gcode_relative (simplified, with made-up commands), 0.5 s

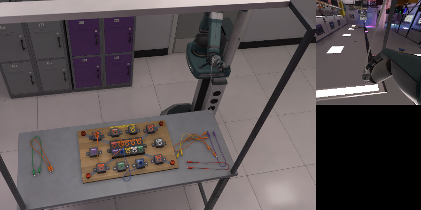R 212 535 684, 56 29 78, -47 88 0, 5, tips 13 32 124, 16 61 125, 7 45 65. Base. Camera 828 1719 1846, -18 -61 -77, -98 17 10

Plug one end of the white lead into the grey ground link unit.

G91 G1 X0.0 Y0.0 Z0.0 A0.0 B0.0 C0.0 S0.0
M100 (base) -128.0 6.6 -5.9
